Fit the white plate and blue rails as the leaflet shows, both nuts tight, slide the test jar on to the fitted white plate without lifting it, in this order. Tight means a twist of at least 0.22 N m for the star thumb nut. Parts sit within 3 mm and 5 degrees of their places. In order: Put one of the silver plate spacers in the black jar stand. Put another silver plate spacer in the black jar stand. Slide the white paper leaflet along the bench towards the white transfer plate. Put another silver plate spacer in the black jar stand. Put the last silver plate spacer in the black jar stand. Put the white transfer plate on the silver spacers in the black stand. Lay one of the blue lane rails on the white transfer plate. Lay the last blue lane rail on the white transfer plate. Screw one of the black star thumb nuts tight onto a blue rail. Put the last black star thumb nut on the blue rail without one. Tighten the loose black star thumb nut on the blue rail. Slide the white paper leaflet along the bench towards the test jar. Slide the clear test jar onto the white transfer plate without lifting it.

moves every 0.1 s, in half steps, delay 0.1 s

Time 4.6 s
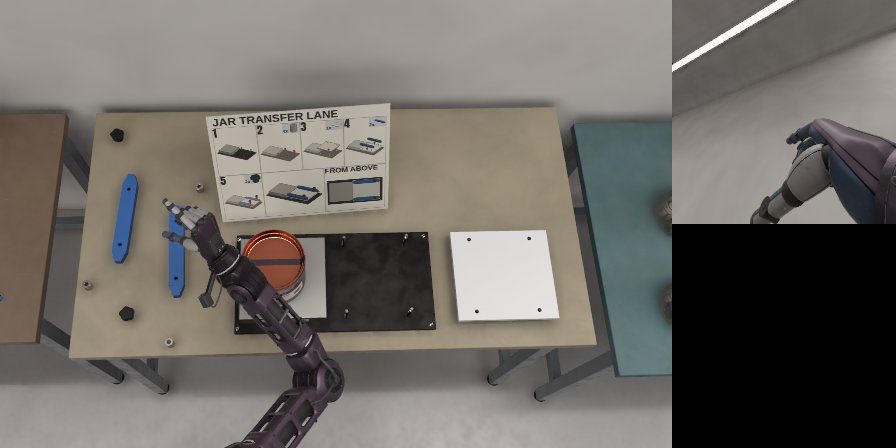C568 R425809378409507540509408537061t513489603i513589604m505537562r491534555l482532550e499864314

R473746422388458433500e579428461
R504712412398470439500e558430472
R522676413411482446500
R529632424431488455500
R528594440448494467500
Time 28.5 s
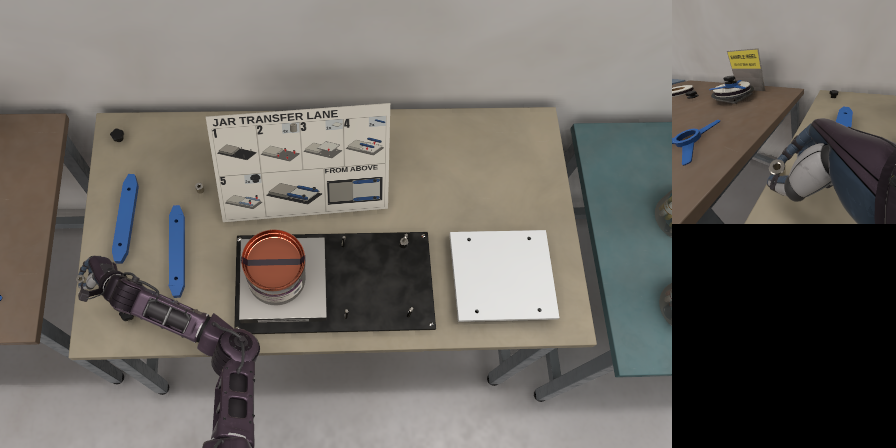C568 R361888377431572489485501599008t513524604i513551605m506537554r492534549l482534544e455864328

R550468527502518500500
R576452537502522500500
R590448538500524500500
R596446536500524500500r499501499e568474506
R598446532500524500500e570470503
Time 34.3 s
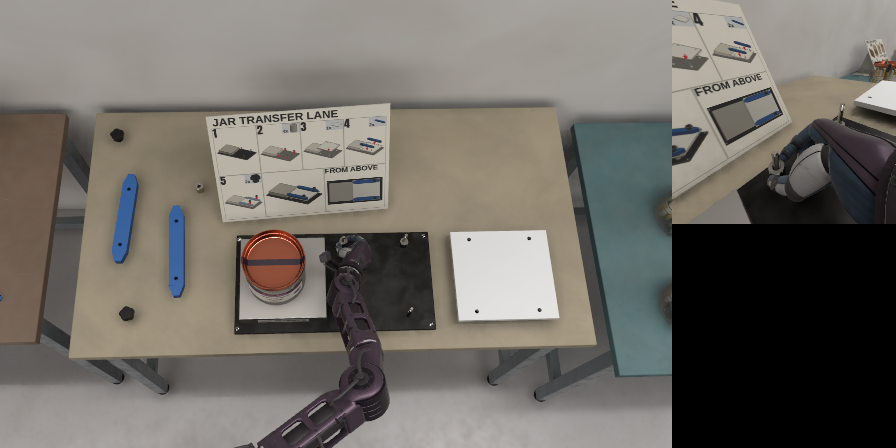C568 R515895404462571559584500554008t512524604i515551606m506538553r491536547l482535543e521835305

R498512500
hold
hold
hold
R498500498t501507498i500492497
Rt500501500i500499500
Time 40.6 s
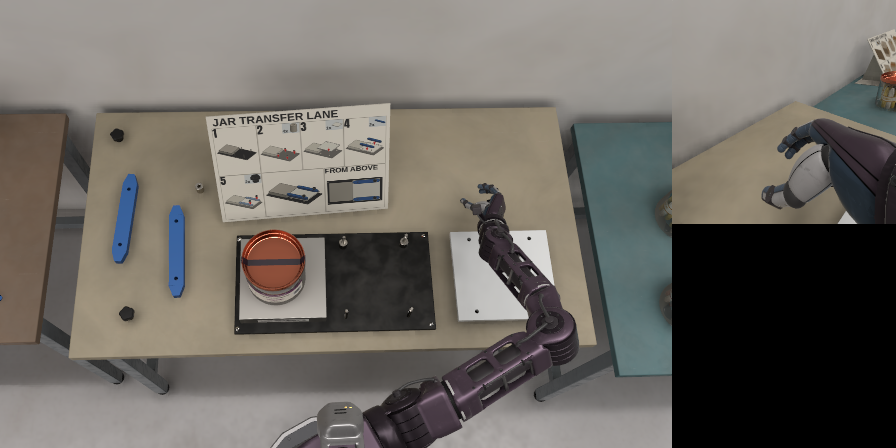C568 R594875428451563560581507559044t512511605i520567606m505567605r491534555l482533550e611817329

B492440499
B491441499
B491442499
B492445499
B493447499
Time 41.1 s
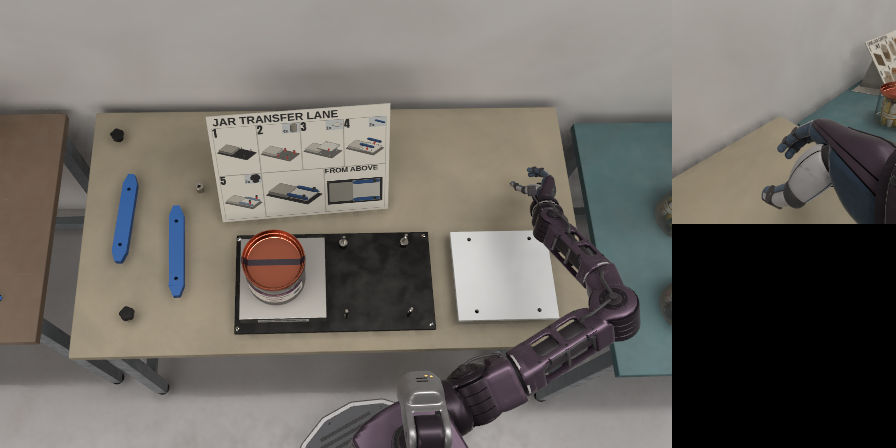C568 R625875439451563560581507559044t512511605i520567606m505567605r491534555l482533550e642816340

B493450499
B493453499
B493457499
B494460500
B495463500
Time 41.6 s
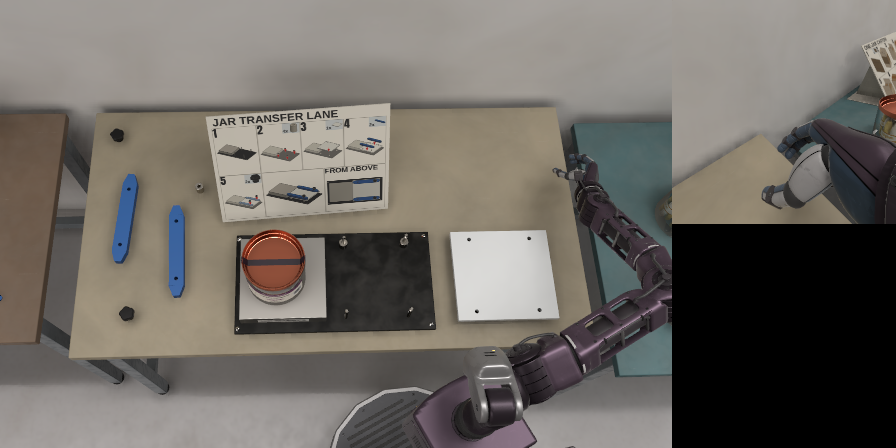C568 R652875448451563560581507558044t512511605i520567606m505567605r491534555l482533550e668816349

B495466499
B496471499
B497475500
B497480500
B497485500
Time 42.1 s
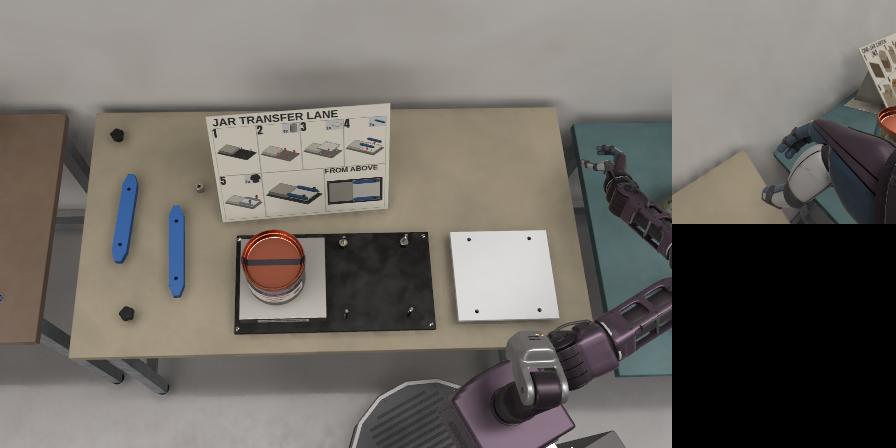C568 R668875454451563561581507558044t512511605i520567606m505567605r491534555l482533550e684816355

B498489500
B499494500
hold
hold
R470484499502494506500
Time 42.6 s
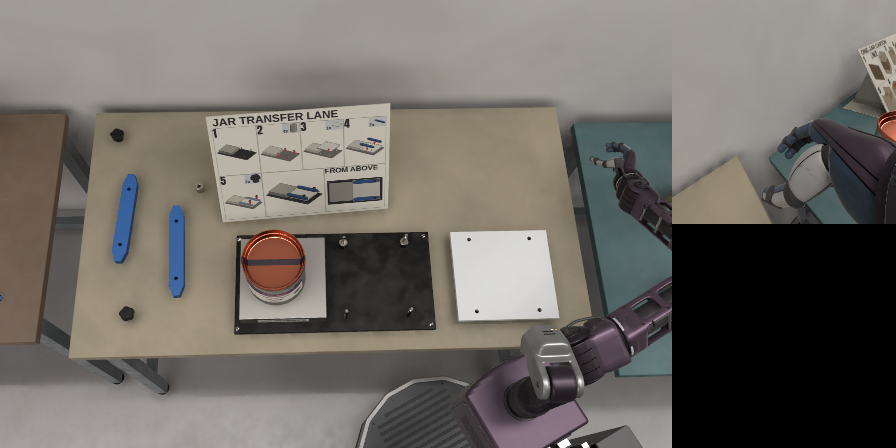C568 R673875456451563561581507558044t512511605i520567606m505567605r491534555l482533550e689816357

R444470499503490512500
R416464498505486516500
R396466499505484518500
R386472499505480516500
R382476500505480516500
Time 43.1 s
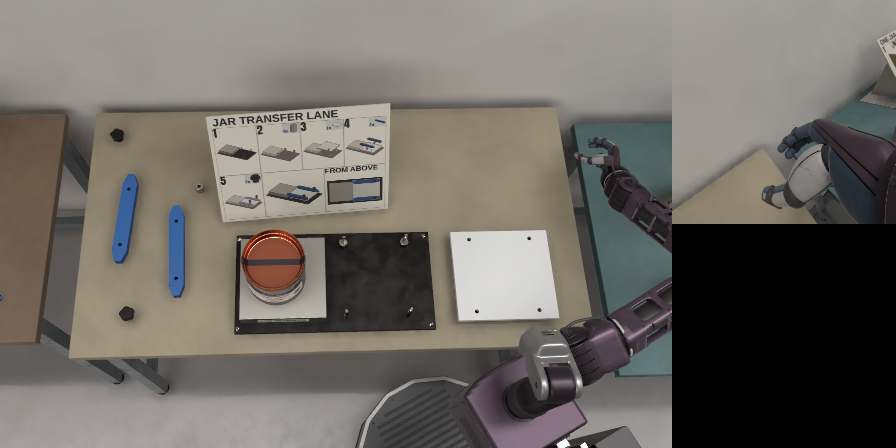C568 R658868456440556558575513565044t512511605i520567606m505567605r491534555l482533550e689817357

R382482500503480514500
R382486500501480514500
R382490500501478514500
R382492500499478512500
R382496500499476512500
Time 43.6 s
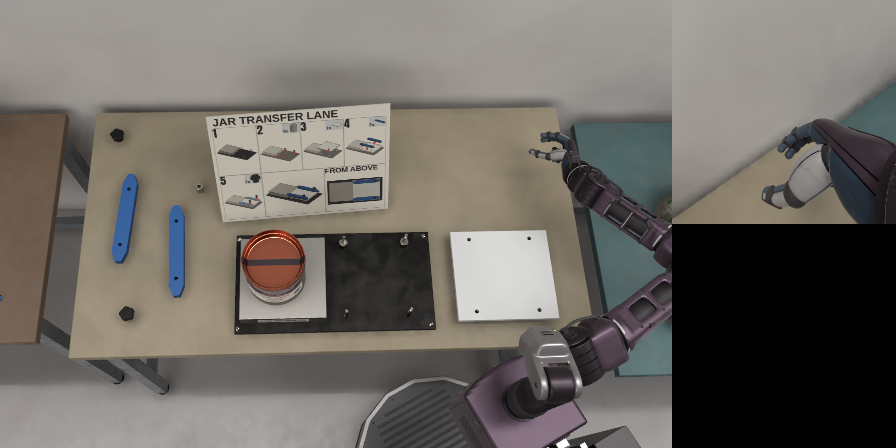C568 R628864456425546547560520577044t512511605i520567605m505567605r491534555l482533550e686829363

R380498502497476512500
R380500502496474510500
R380500500496474510500
R380500500494472510500
R382502500492472510500
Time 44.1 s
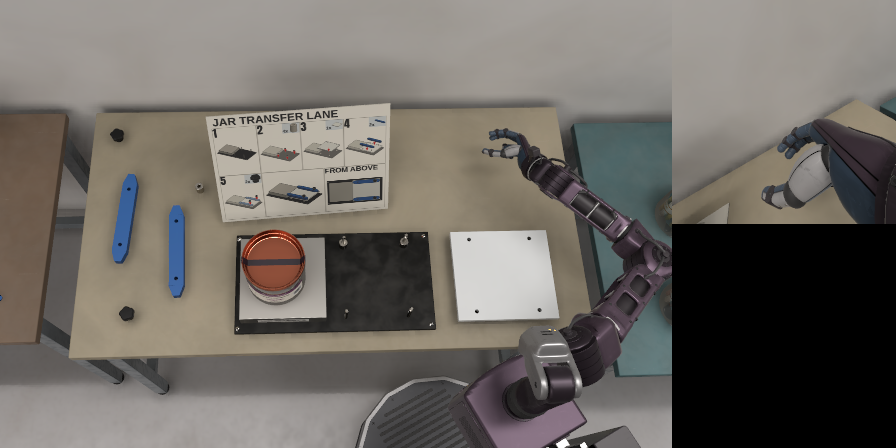C568 R598863456413540528541527587044t512511605i520567606m505567605r491534555l482533550e674847374

R382502502490470510500
R382502502490468510500
R388500503488466509500
R398498503486466509500
R414496502484470509500
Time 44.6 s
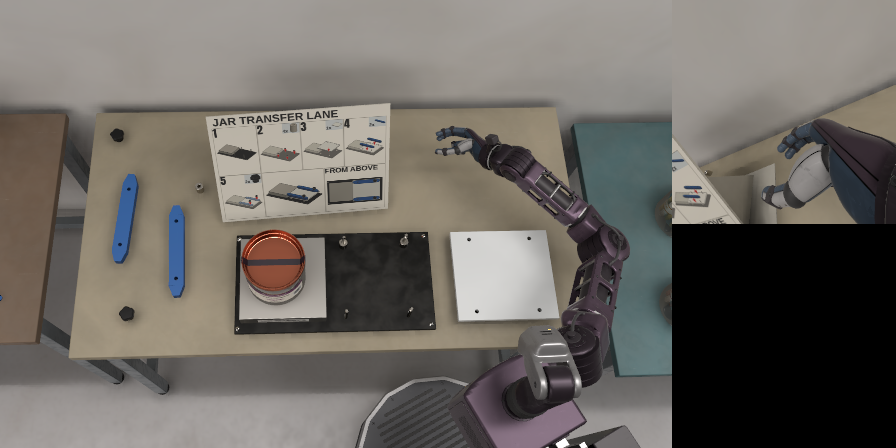C568 R569864456406533500514538592044t512511605i520567606m505567605r491534555l482533550e653854386

R432496501486474507500
R454496500490482504500
R470494499494486502500
R484496497496492502500
hold
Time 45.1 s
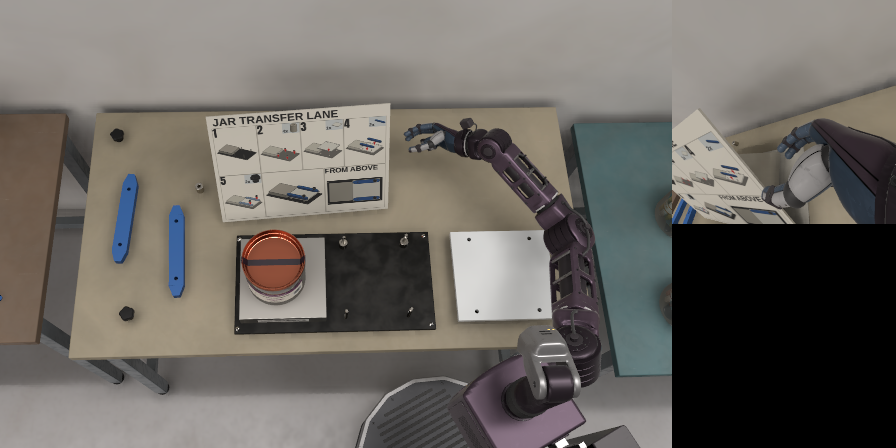C568 R554863456406527478494548588044t512511605i520567606m505567605r491534555l482533550e636854392

hold
hold
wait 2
R502498496
hold
hold
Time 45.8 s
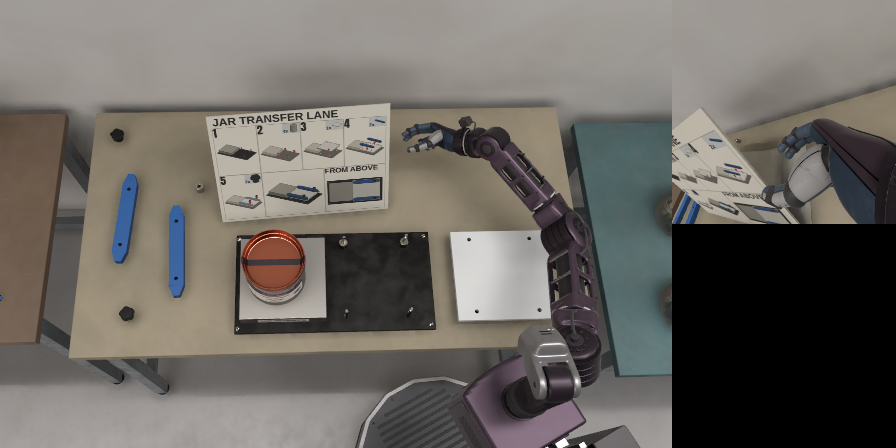C568 R553863456407526476491549587044t512511605i520567606m505567605r491534555l482533550e635854392

hold
R472502493
R446504489e470496507
R431504487
R432502489
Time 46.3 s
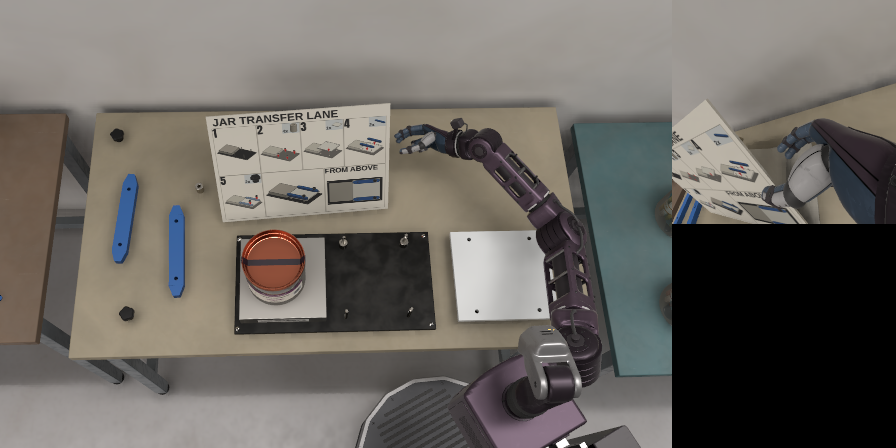C568 R546863455407526476491549587044t512511605i520567605m505567605r491534555l482533550e633854393

R444502489
R460502492
R478500495
hold
hold
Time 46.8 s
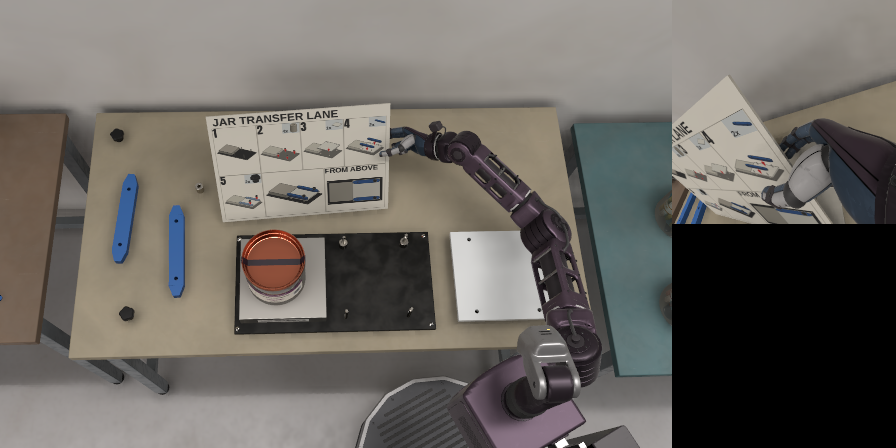C568 R536864453407526476491549587044t512511605i520567606m505567605r491534555l482533550e624853393

hold
Rt500505500i500495500m500495500
hold
Rt500505500i500495500m500495500
Rt500505500i500494500m500495500
Rt500505500i500494500m500495500
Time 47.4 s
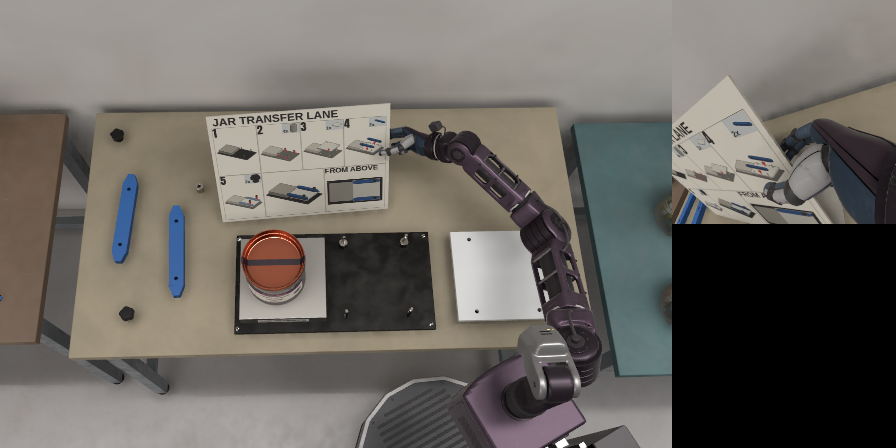C568 R536864453407526476491549587034t513516605i520562606m505562605r491534555l482533550e624853393

Rt500505500i500494500m500495500
Rt500505500i500494500m500495500
Rt500505500i500494500m500495500
Rt500505500i500494500m500495500
Rt500505500i500494500m500495500
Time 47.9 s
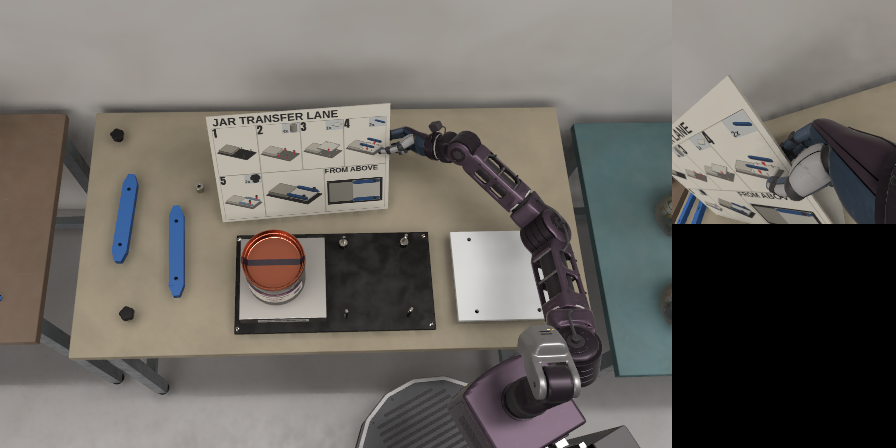C568 R536864453407526476491549587019t513523605i520553606m505555605r491534555l482533550e624853393

Rt500506500i500494500m500495500
Rt500506500i500494500m500495500
Rt500506500i500493500m500495500
Rt500506500m500495500
Rt500506500i500498499m500495500
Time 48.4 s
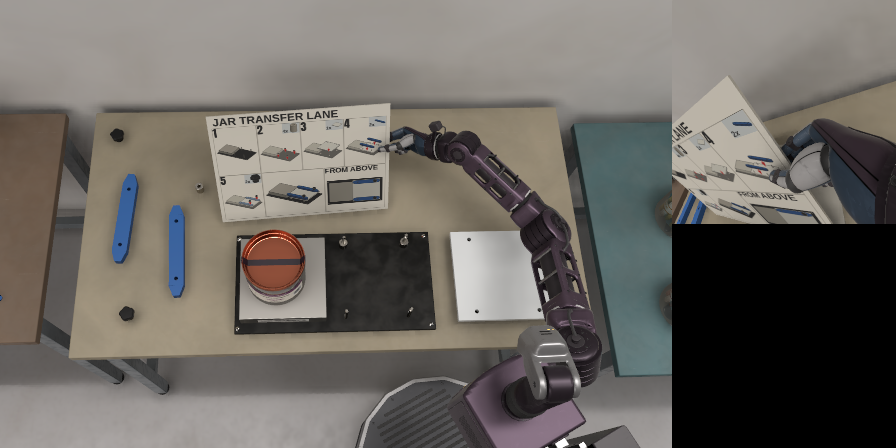C568 R536864453407526476491549587004t513530605i520546606m505548605r491534555l482533550e624853393

Rt500503499i499497499m500499500
Rt501516493i497490496m500495496r500500499l500500499
Rt503528485i495484493m499489492r500500497l501500498
Rt505535479i494480490m499485490
Rt505533480l501500498
Rt505533480i493480490r500500498l501500498
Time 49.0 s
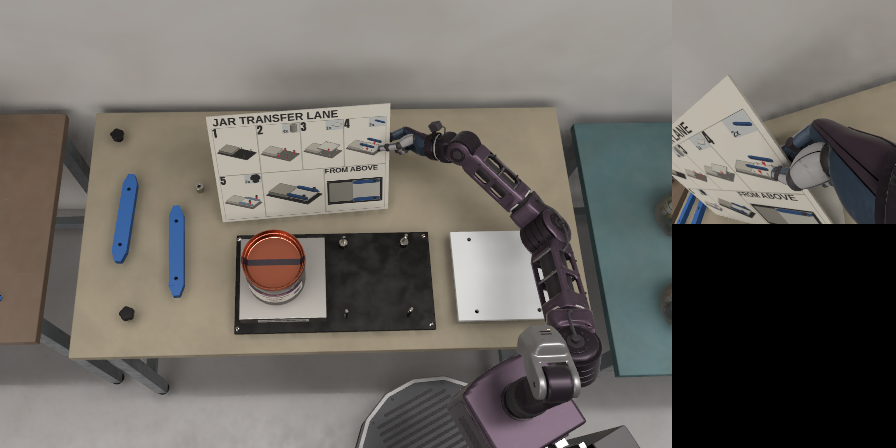C568 R536864453407526476491549587000t513534604i521544606m505544604r491534553l482533548e624853393

Rr500500498
R510500496m500486492r500500498l500500498
R528500497
R550500498r500500498l500500498
R570498499
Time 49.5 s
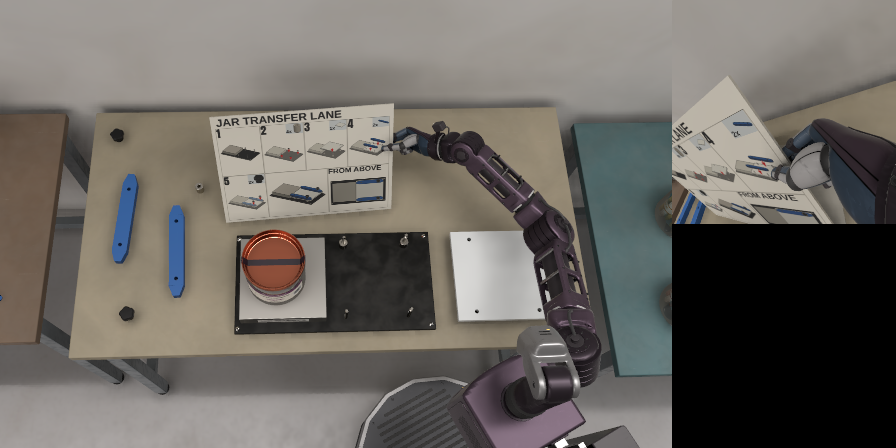C568 R539864453407526476491549587000t513534604i520544606m504544604r492533551l482533546e626854393

R582498500
R588498500i494480489r500501498l500501499
R590498498
R590498498
R588498498
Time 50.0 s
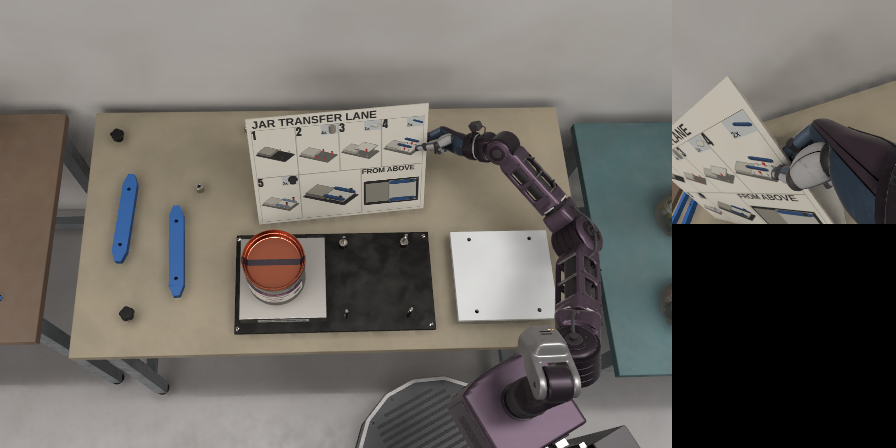C568 R560864454407526476491549587000t513534604i520543606m504544604r492534548l482534544e642855390

R588498500
R588498500r500501499l500501499e557488479
R590498500
R588498500
R588498500500500498500
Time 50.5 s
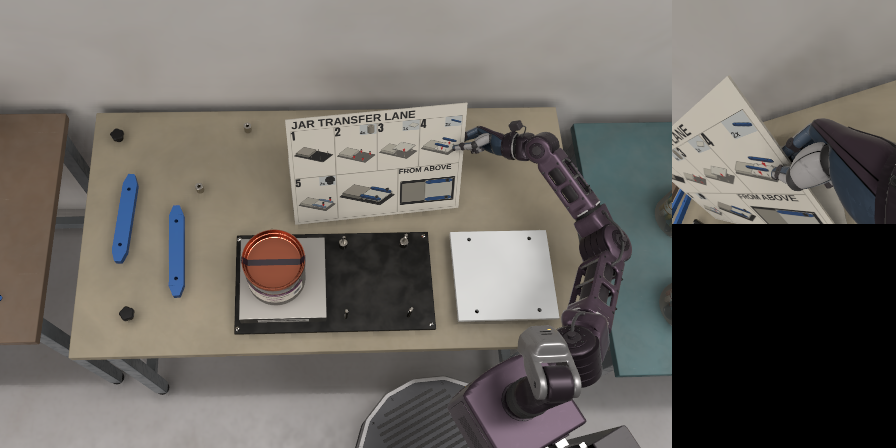C568 R581864454407526476491549587000t513534604i520543606m504544604r492535547l482535543e656853385

R582498500
R572498499
R556498499
R542498498
R526498497
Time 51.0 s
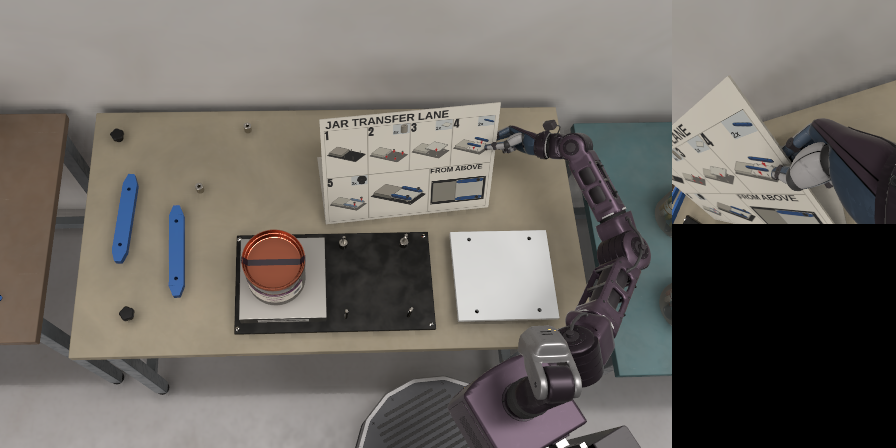C568 R601864455407527476492549587000t512534604i520543606m504544604r492535547l482535543e664851381

hold
R502498498
hold
Rt505533480i494479489m499487493r500501500
Rt503526487i495484493m500490495
R498500498t501509497i499494498m500496498
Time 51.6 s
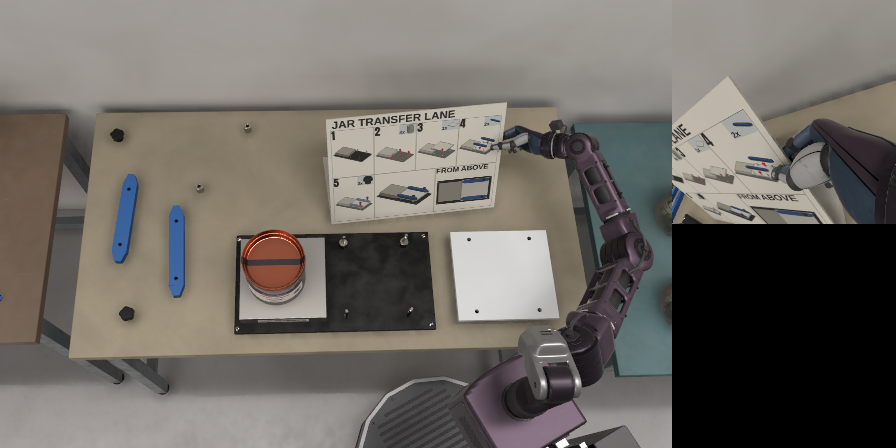C568 R604864455407527476492549587000t512534604i520543606m505544604r492535547l482535543e666850380

Rt500499500i500501500m498501500r500499500
R498500496t499497500i499503500m497503500r500499500
R502498496t499496499i500506500m499505499
R526496501t500484500i499517499m499518500r500500501l500500502
R552492506t500479500i500522499m500520501r500499505l500499503
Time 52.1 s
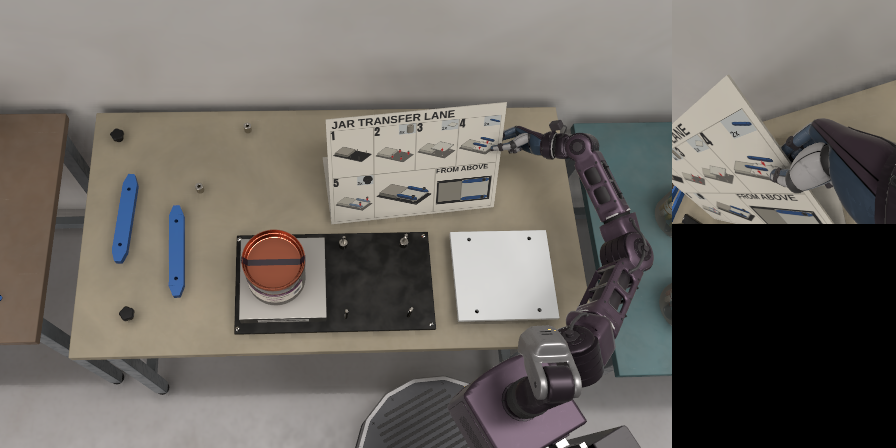C568 R604864455407527476492549587003t513531604i521546606m504547604r492535547l482535543e666850380

R566492507t500483500m500517501l501498505
R564494505i499510500l500499503
R554494505i499503500m501503500l500500503
R538496504r500500502l500500501
R520496501l500500501
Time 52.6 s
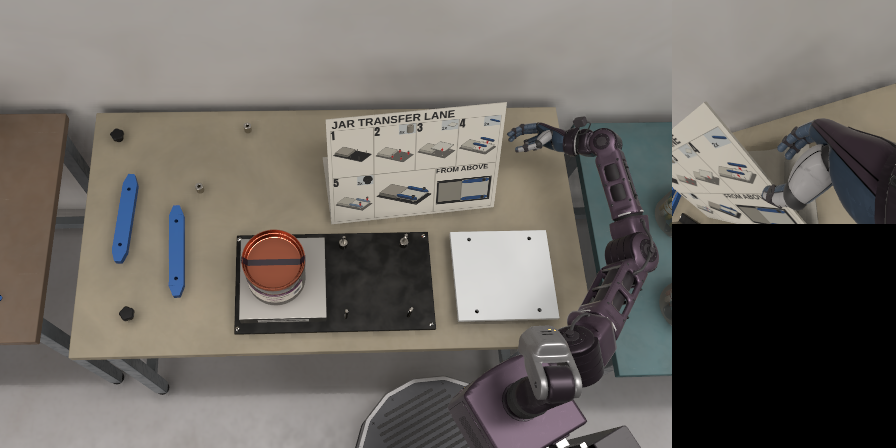C568 R618863457407527476492549587044t512511604i520568605m505567605r492534552l482533547e667848379

Rl501500501
Rr500500502
hold
Rl500500501
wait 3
Rl500499500
hold
hold
Rt500499500i500501500
Rt500495501i498506501m499492498
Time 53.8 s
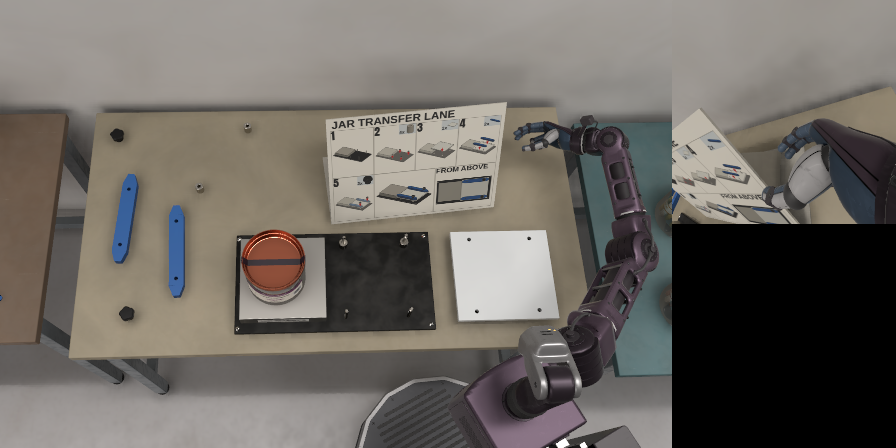C568 R621863457407527476492549587045t512511604i520568605m505567605r492534555l482532550e667848380

Rt500487501i496514501m499478484
Rt500482500i495516500m499471468
Rt501484498i495514497m500479463
Rm501490473
Rm501498490
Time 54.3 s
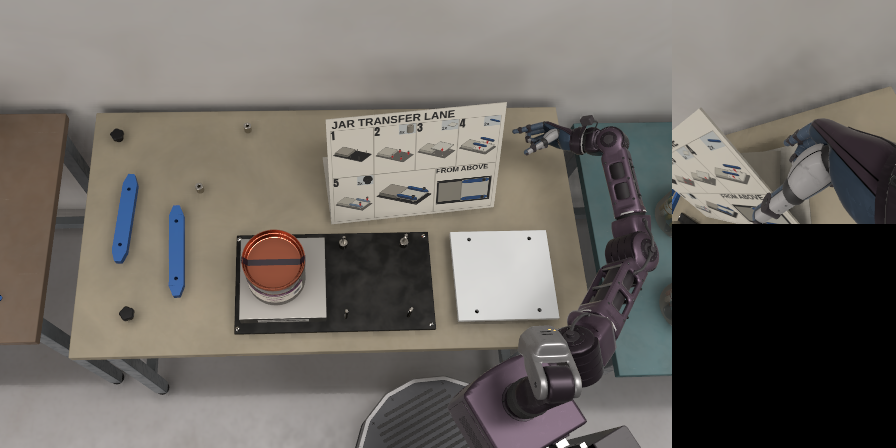C568 R621863457407527476492549587057t513492604i514585605m504538571r492534555l482532550e667848380

Rm501499495
hold
hold
hold
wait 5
R487480481498506494500t499514501i499491500
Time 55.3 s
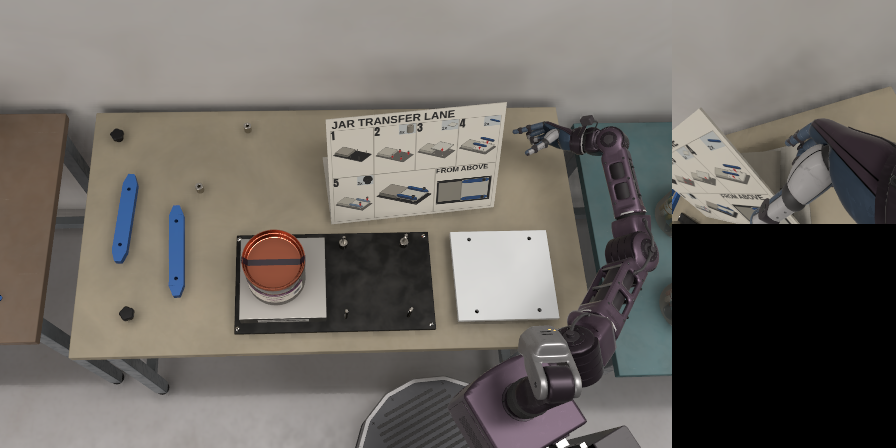C568 R621863457407527476492549587059t513490603i513585605m506536563r492534555l482532550e667848380

R474462463493512488500t499517501i499488500
R471450445491518482500
R475450437489520477500t500513500i500490499
R485456439491520476500t500507500i500490500
R495468446491520474500t500507500i500494500
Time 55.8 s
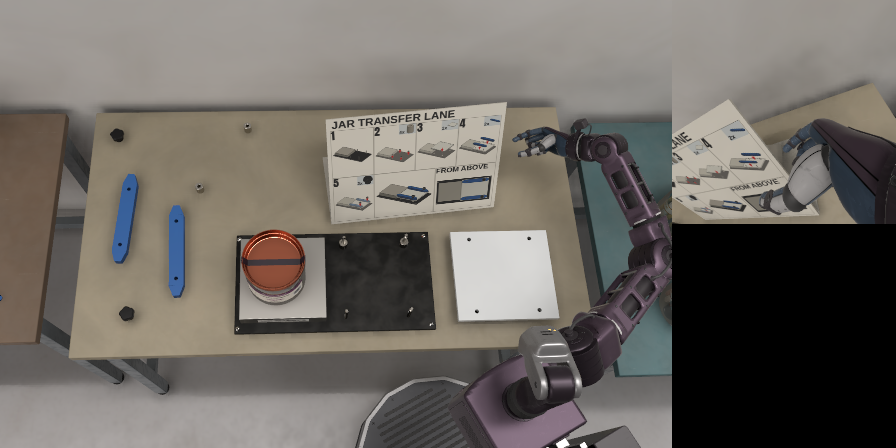C568 R616855449408537485507553584035t512507604i512573605m506536563r492534555l482532550e678839372

R508480456493522474500t501500500
R518490465495520476500t501509499i501492499m500500499r500500499
R525500473497518478500t500502500i500498500m499500500r499500500
R527506481499514480500t500510499i501489499m500500499r500500499
R525508489501510484500t500498501i500502501m500500501r500500501
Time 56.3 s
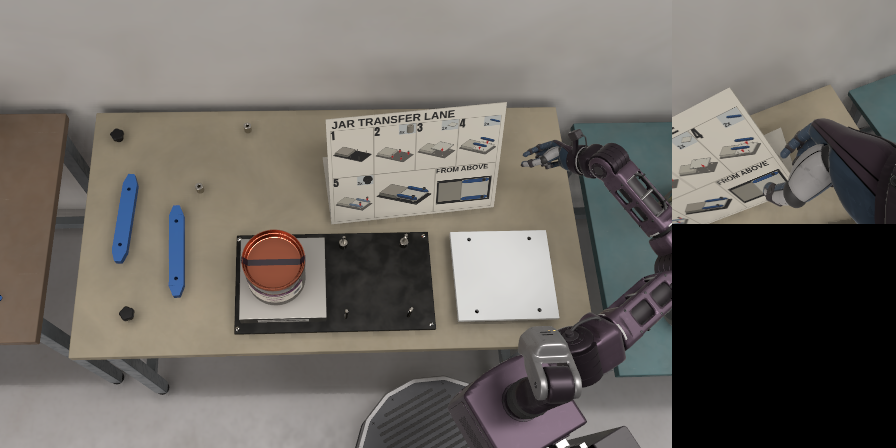C568 R619851439417555498533553578021t513516604i513562605m505536562r492534555l482532550e685829365

R518506493500506490500
R510504496500504494500m500500501
Rt500498500
hold
hold
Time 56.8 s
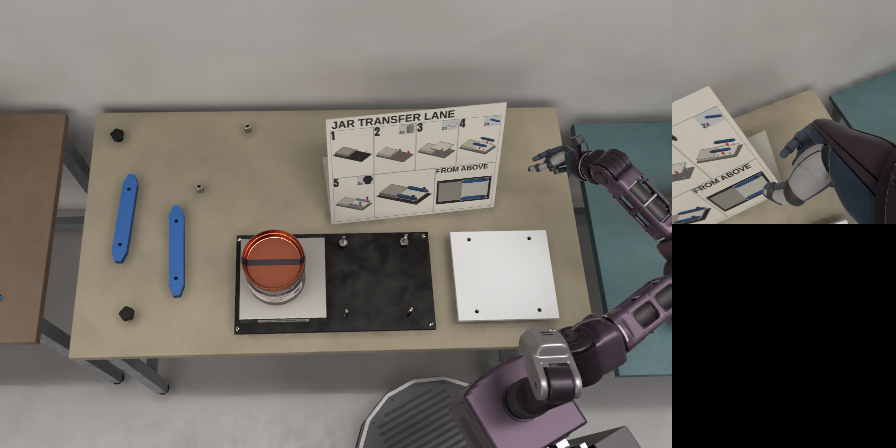C568 R623853437421562503542550576023t513515605i513563606m505536563r492534556l482532550e686826363

hold
B501501502
B504507506
B509515513
B514522521
B519530528
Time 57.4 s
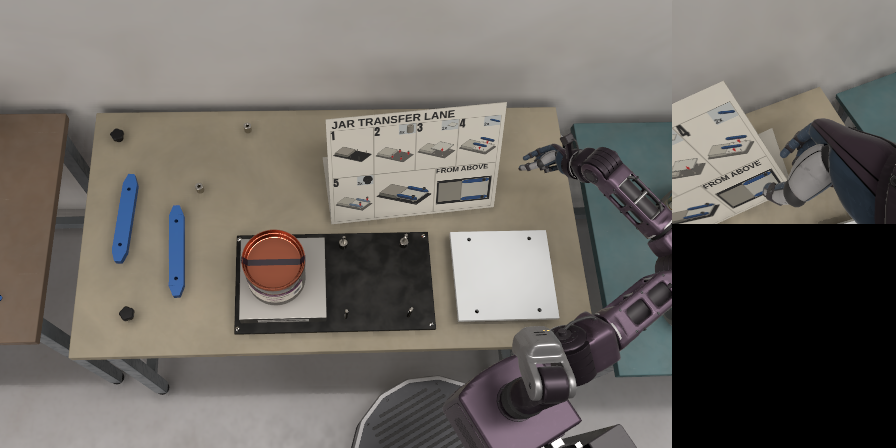C568 R615853438421561501540550577023t513515605i513563606m505536563r492534556l482532550e681826365

B523537533
B526543539
B529547544
B531553548
B533556551
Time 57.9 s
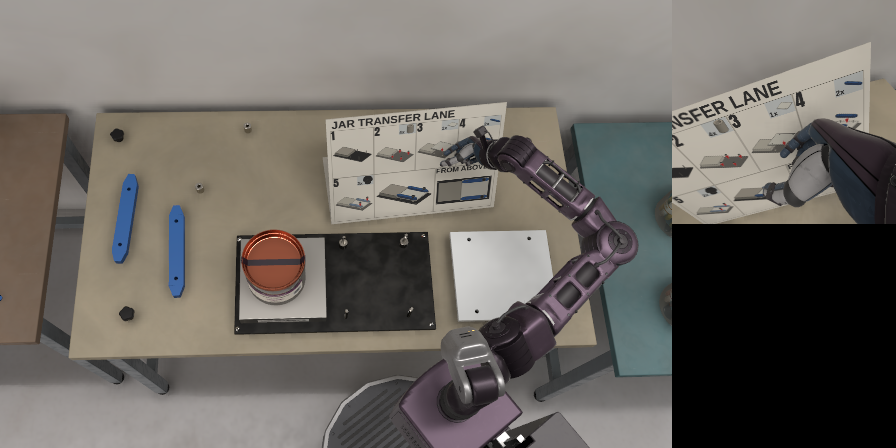C568 R566853440422562489528550582023t513515605i513563606m505536563r492534556l482532550e646826377

B534558553
B535560554
B535559553
B534558553
B533557552
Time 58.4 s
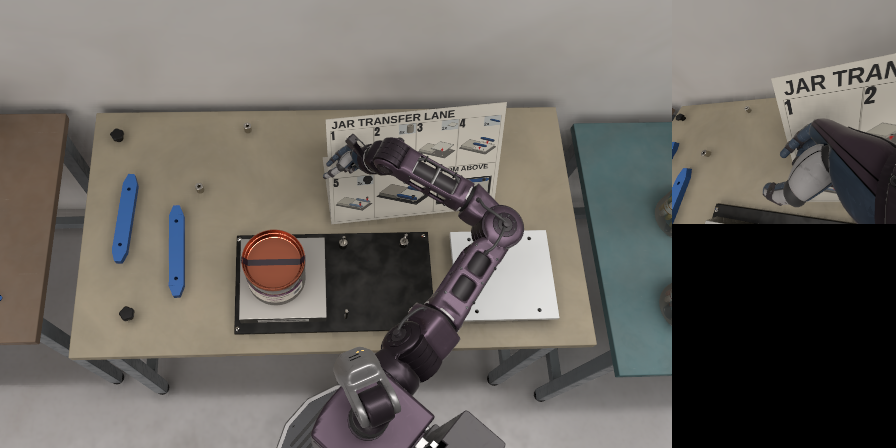C568 R498853431426562474511550586023t513515605i513563606m505536563r492534556l482532550e590826384

B532554549
R502498496 B530549545
B526544540
B523538535
B519532529
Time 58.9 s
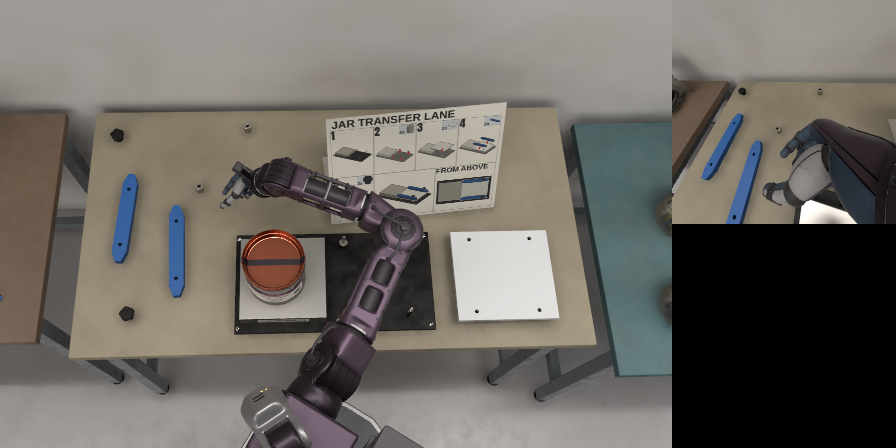C568 R442853412432562461496550587023t513515605i513563606m505536563r492534556l482532550e539826382

B515525523
B511517516
B506509509
B504500503
B507487500
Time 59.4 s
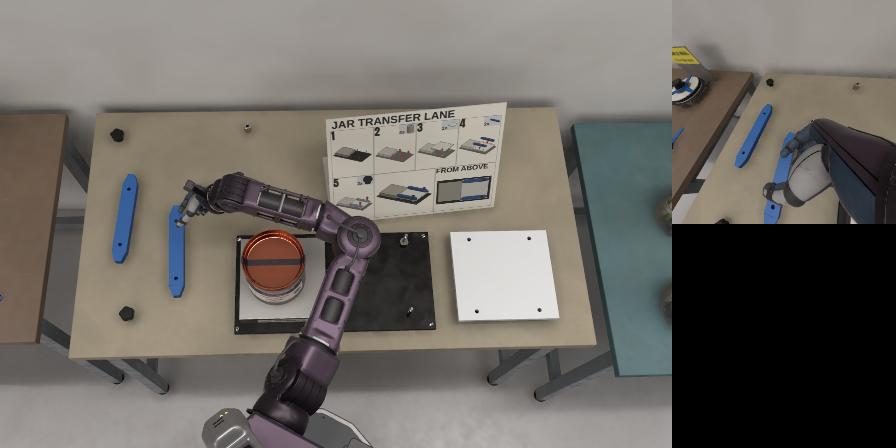C568 R423853402434562457491550586023t513515605i513563606m505536563r492534556l482532550e518826378

B513473499
B519463500
B522460500
B520463500
B515471500
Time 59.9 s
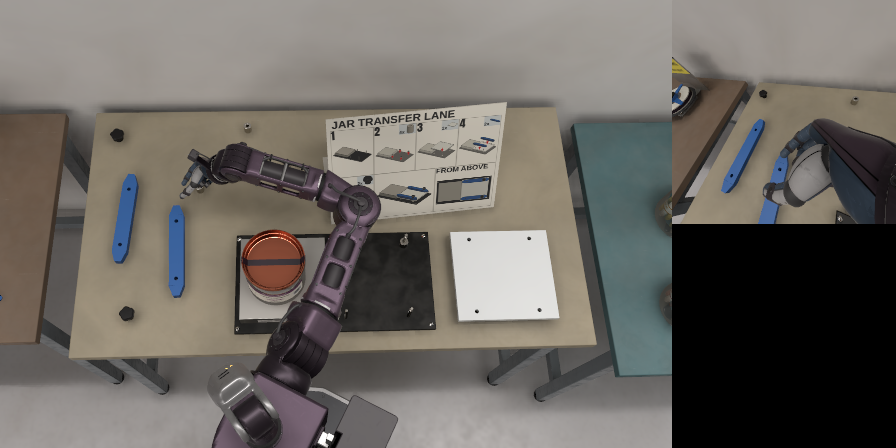C568 R423853422434562457491550586023t513515605i513563606m505536563r492534556l482532550e518826394

B508485501
hold
hold
hold
hold
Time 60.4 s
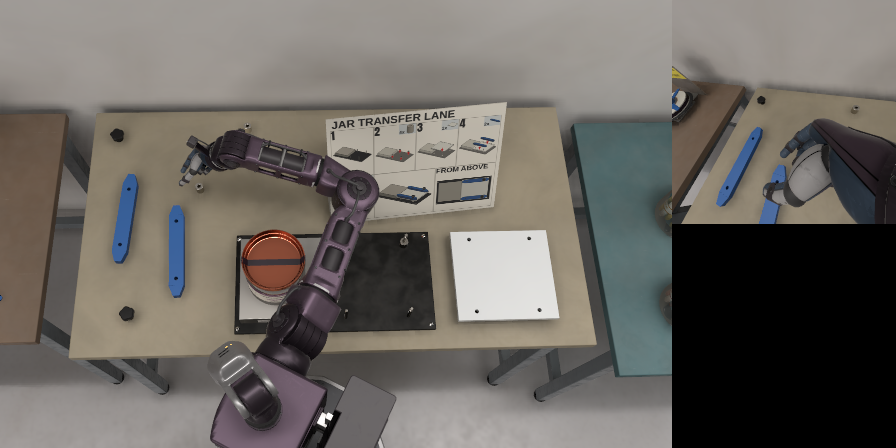C568 R422852427434562457491550586023t513515605i513563606m505536563r492534556l482532550e517826403

hold
hold
hold
R512510504506506495500
R529524515513514487500
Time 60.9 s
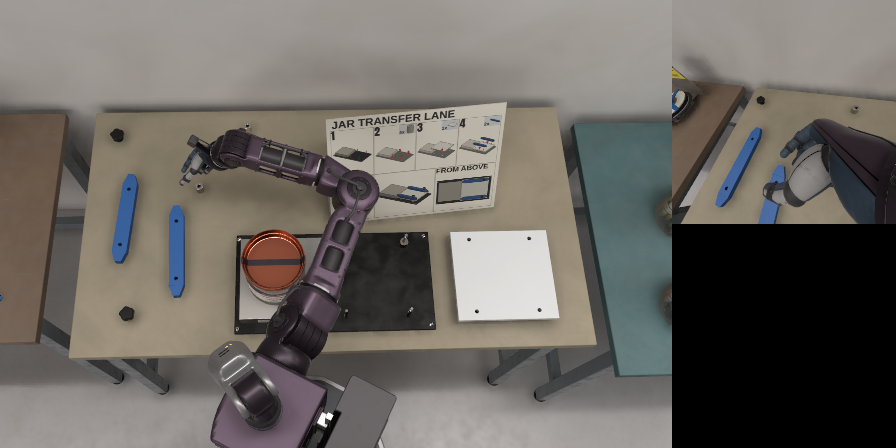C568 R423853428434562457491550586023t513515605i513563606m505536563r492534556l482532550e517826403

R550538536518520484500
R561546555523522483500
R566552569524522486500
R565554573524522486500
R561554578523522490500
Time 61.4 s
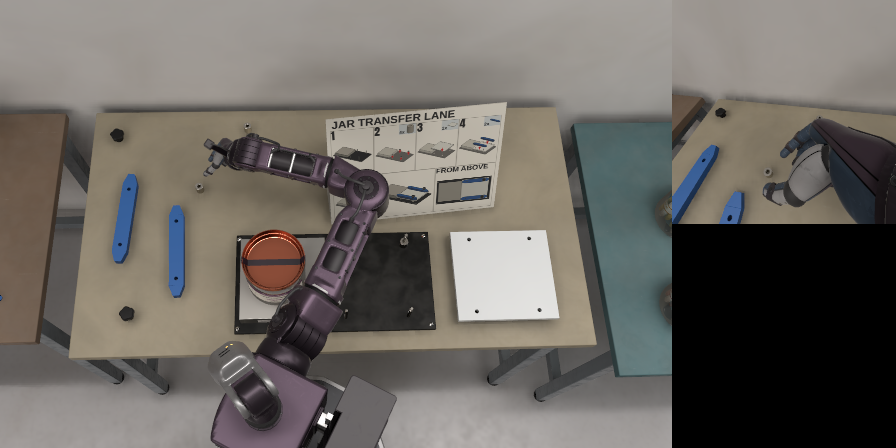C568 R435863439437574478510536593023t513515605i513563606m505536563r492534556l482532550e523819400

R559554581525520491500
R556552584523520493500
R553550585522520494500
R551550588522520497500
R546548584522518497500
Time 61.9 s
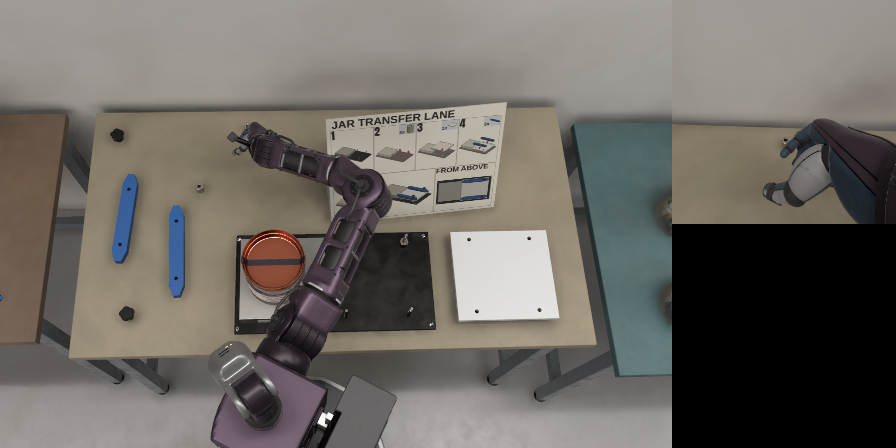C568 R451878463441581505529515594023t513515605i513563606m505536563r492534556l482532550e523819400

R540542576520516498500
R532534566517514498500
R524524551513512500500
R516518538510510500500
R508510519
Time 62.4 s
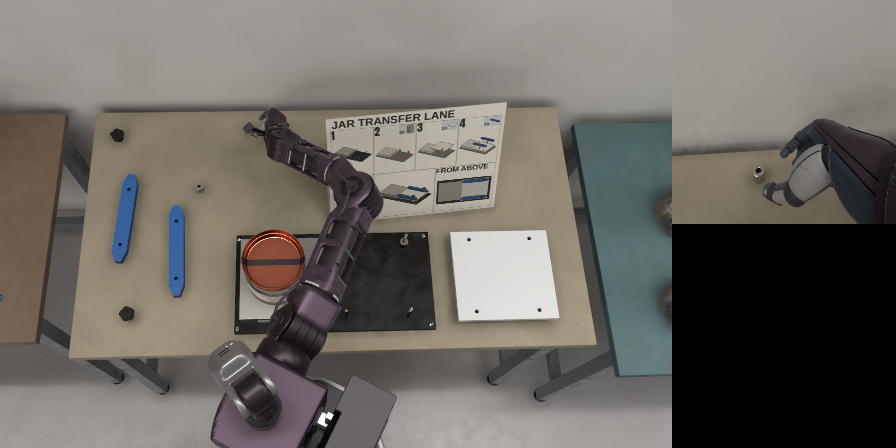C568 R460887480444579523540502592023t513515605i513563606m505536563r492534556l482532550e519827402

R501502506
R498498499
hold
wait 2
R484520505
R469540511
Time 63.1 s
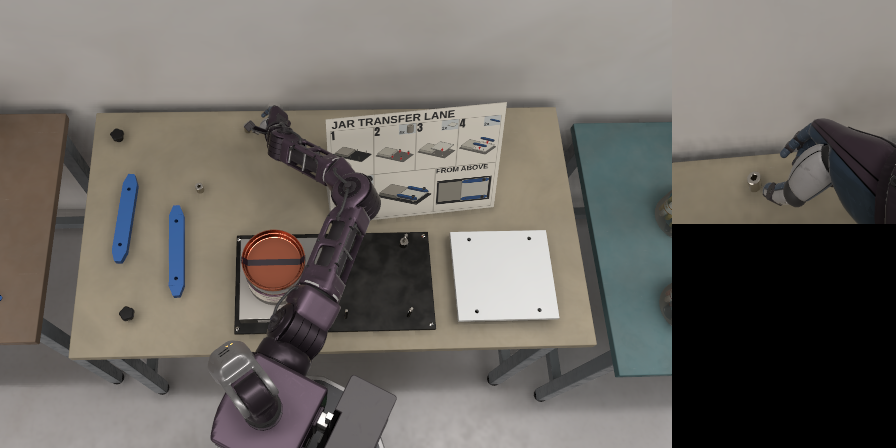C568 R460888482444579525542500591023t513515605i513563606m505536563r492534556l482532550e518829403

R461552515
R465548513
R473538509
R479526507503500500500
R489514504
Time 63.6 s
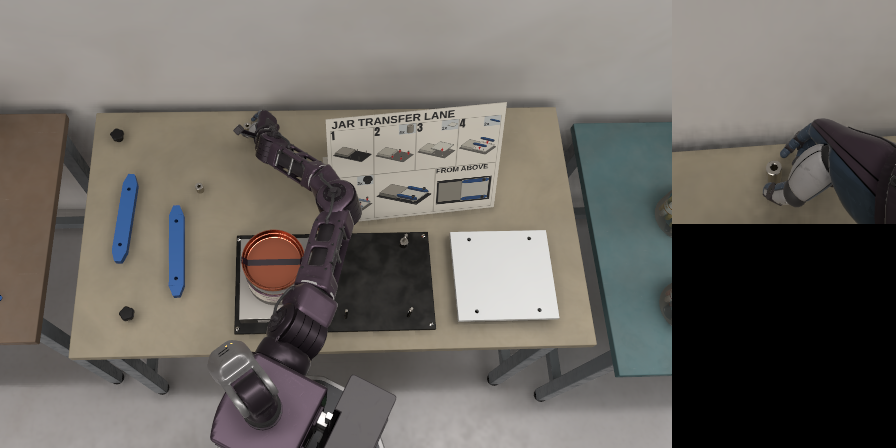C568 R453898486444579525541501591023t513515605i513563606m505536563r492534556l482532550e509842404

hold
hold
hold
Rt500506500i500494500
hold
Ri500493500
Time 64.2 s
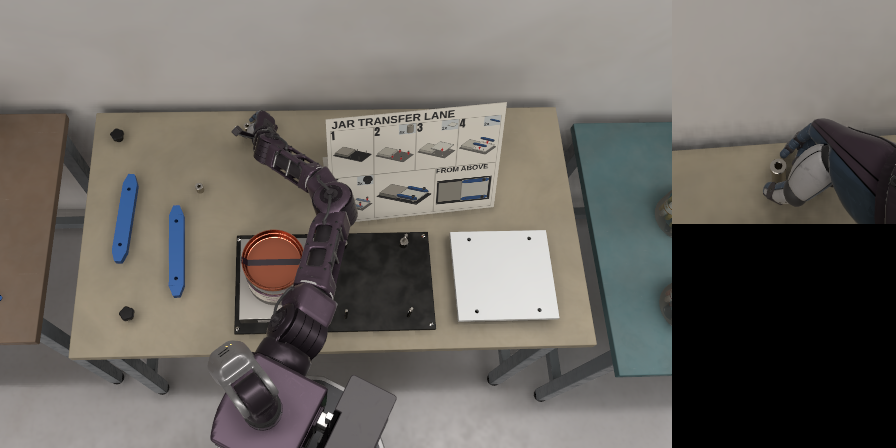C568 R451900487444579526541500591020t513517605i513561606m505536563r492534556l482532550e507844404

Rt500505500i500493500
Rt500505500i500493500
Ri500493500
Rt500504500i501493500
Rt500503499i501495498
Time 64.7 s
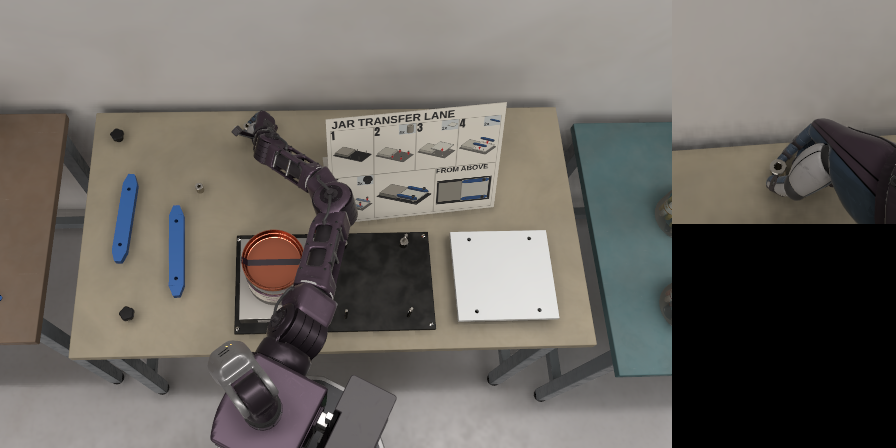C568 R452900487444579526541500591010t513523605i513553606m505536563r492534556l482532550e507844404

Rt500509497i501490496m500500498r500500498l501501499
Rt501515495i502486494m500500497l501500498
Rt501516495i502486495r500500497
Rt502516495i503486495m500500497l500500498
R500490497m500500497r500500498l500500498
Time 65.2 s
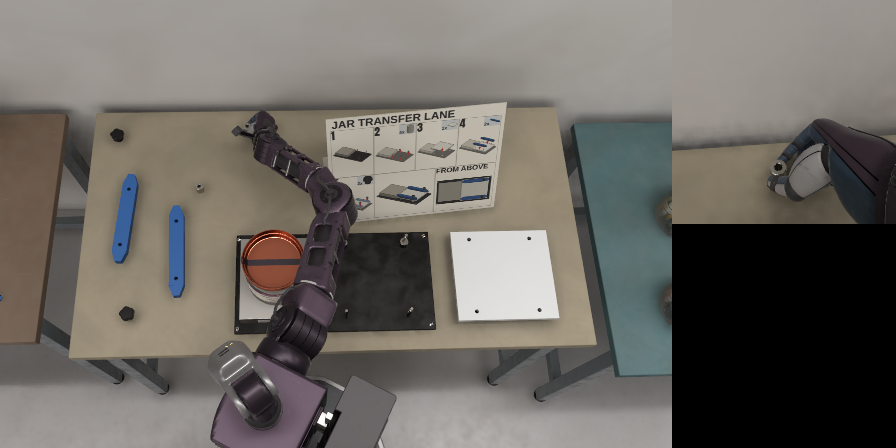C568 R452900487444579526541500591008t513524604i513551605m505537560r492534553l483533548e507844404

R500478497r500500498
R500464497m500500497r500500498l501501498
R500454497
R500450497i501485494m500500497r500500498l500501498
R500456497499500502500
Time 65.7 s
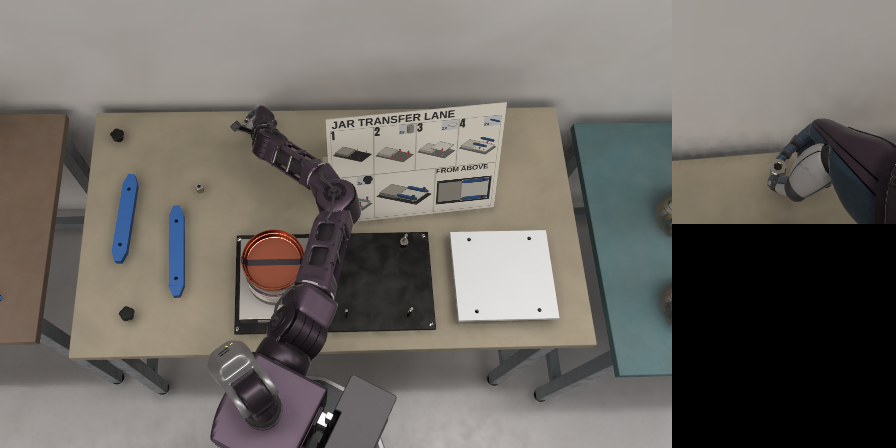C568 R451893487444579526542500591007t513524604i515551606m505537556r492534551l483534545e509841405

R500468497
Rt503514496m500501498r500501498l500501499
hold
hold
R490492490500490500500
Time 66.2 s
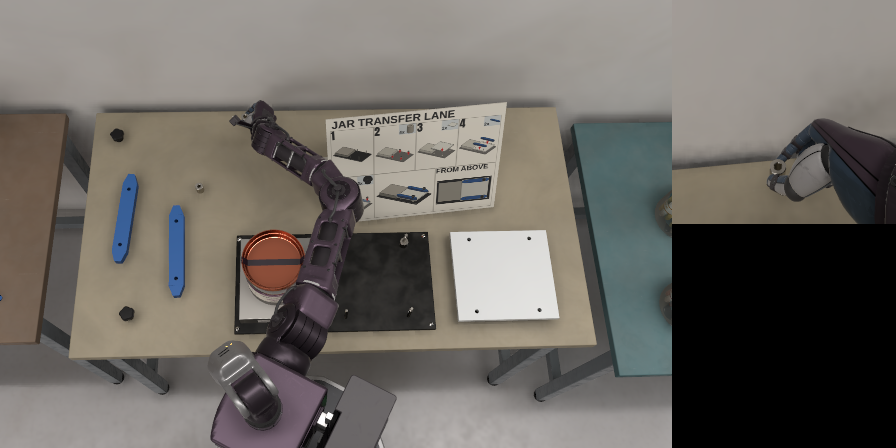C568 R451888486444579525541500591008t514524604i514551605m505538553r492534548l482535544e511838405

R477486477498480499500t502515496r499501499l500500499
R465476460498470499500
R454470449497464500500
R448462440497460500500
R443458433497458500500
